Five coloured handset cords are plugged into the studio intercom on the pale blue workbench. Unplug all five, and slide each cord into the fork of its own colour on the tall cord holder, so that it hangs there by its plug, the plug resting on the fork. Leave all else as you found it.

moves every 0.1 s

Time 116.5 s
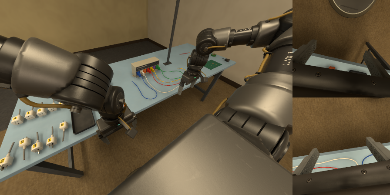C547 R565609366500600500418500443110e612518335 L475601291500600500418500443110e431491268 E466547

hold
R500498500 L500498500
R500493500e500493500 L500493500e500493500
R500486500e500485500 L500486500e500486500
R500479499e500479500 L500479499e500479500
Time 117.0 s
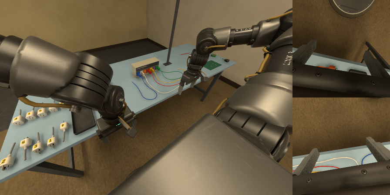C547 R565609366500600500418500443110e612517334 L475600291500600500418500443110e431489268 E466547

R500474499e500476499 L500474499e499476498
R499472499e500475499 L500472500e499474497
R500475500e500477499 L500476500e500477499
R500478500e500479500 L499479500e500479500
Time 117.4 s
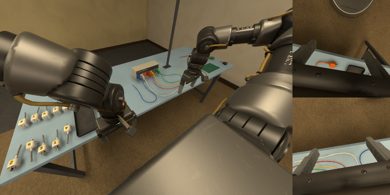C547 R565607366500600500418500443110e612517334 L475599291500600500418500443110e431490267 E466547

R500479500e500479500 L499479500e500479500
R500479500e500479500 L500478500e500478500
R500479499e500479500 L500479499e500479501
R500478499e500478500 L500478499e500479500
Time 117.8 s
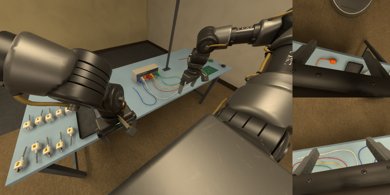C547 R565608366500600500418500443110e612516334 L475599291500600500418500443110e431489267 E466547

R500479500e500479500 L500479500e500479501
R500479500e500479501 L500479500e500479501
R500479500e500478501 L500479500e500478501
R500480500e500478501 L500480500e501478501
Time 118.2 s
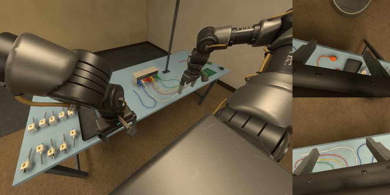C547 R565608366500600500418500443110e612518334 L475599291500600500418500443110e431490267 E466547

R500485500e500482502 L499485500e501483503
R499492499
R499497500 L500498500
hold
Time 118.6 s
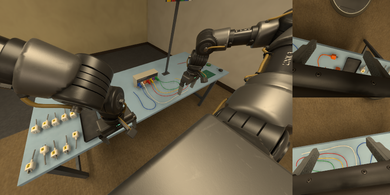C547 R565610366500600500418500443110e612518335 L475601291500600500418500443110e431491268 E466547

hold
hold
hold
B500500497
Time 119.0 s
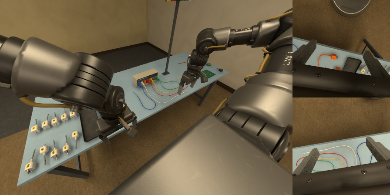C547 R565609366500600500418500443110e612518335 L475601291500600500418500443110e431491268 E466547

B500500490
R500500500 B500500480
B500500471
R502500499 B500500462
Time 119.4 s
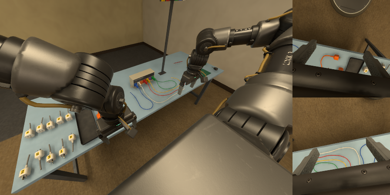C547 R565609366500600500418500443110e613518335 L475601291500600500418500443110e431491268 E466547

B500500454
B500500447
B500500440
R501500499 L501500500 B500500435
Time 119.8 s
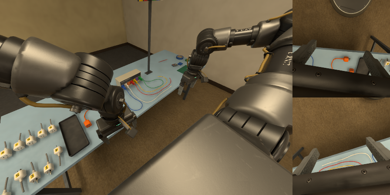C547 R565609366500600500418500443110e613518334 L475601291500600500418500443110e431491268 E466547

B500500429
B500500425
R501499500 B500500422
B500500418
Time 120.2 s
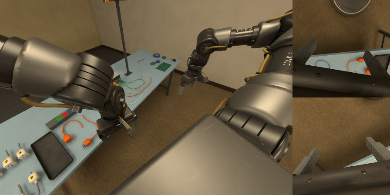C547 R565609366500600500418500443110e616519331 L475601291500600500418500443110e433491270 E466547

B500500417
B500500417
B500500416
B500500417
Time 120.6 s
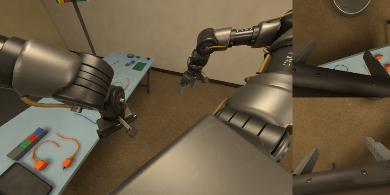C547 R565609366500600500418500443110e616519331 L475601291500600500418500443110e433491270 E466547

B500500420
B500500425
B500500429
B500500434
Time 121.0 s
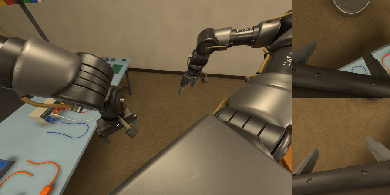C547 R565609366500600500418500443110e613519334 L475601291500600500418500443110e431491268 E466547

B500500440
B500500446
B500500453
B500500461
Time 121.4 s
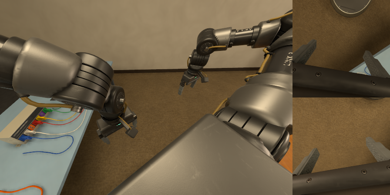C547 R565609366500600500418500443110e613519334 L475601291500600500418500443110e431491268 E466547

R498499500 B500500470
B500500479
L498500499 B500500488
R498500500 B501500497
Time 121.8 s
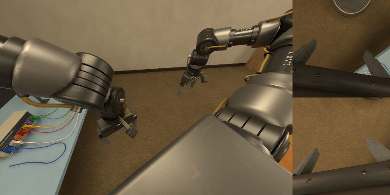C547 R565609366500600500418500443110e613518334 L475601292500600500418500443110e431491268 E466547

B505500508
B512500519
B520501530
R496501503 B527501540
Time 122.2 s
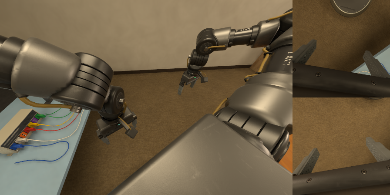C547 R565609367500600500418500443110e611518336 L475600292500600500418500443110e430491269 E465547

L496501502 B533501548
B539502556
R498499499 B544503565
B548503570
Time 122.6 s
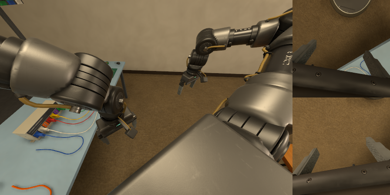C547 R564609367500600500418500443110e607518340 L475601291500600500418500443110e428491268 E466547

B551503573
L498500500 B554504579
R498500501 B555504580
B556504581
